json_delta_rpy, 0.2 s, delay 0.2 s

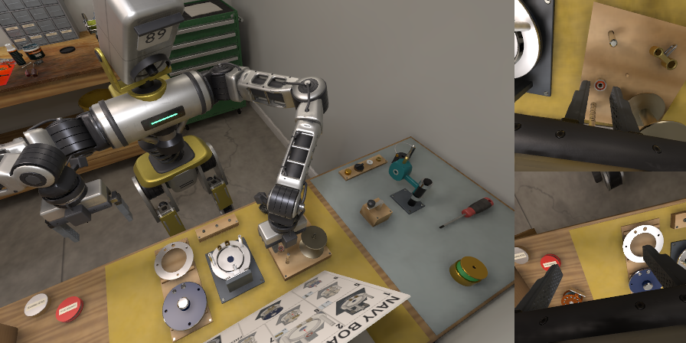R 256 -248 187, 0 0 -100, 17 99 0, 110. L 495 106 48, 0 0 -100, 17 98 0, 28. Base. Camera 719 -96 692, -56 35 -75, 57 82 -5

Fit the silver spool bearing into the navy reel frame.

{"left": {"position": {"x": 0.1, "y": -0.3, "z": -4.1}}}
